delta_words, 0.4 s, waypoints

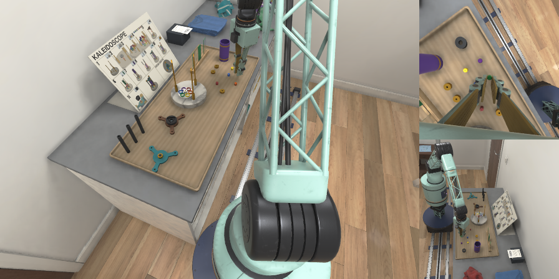R 154 655 909, 0 100 1, 46 1 -89, 14. Base. Camera 718, 0 82 57, 100 0 0

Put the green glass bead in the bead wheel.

R left 92 up 111 near 59 ccw 12 close 4 B500500500
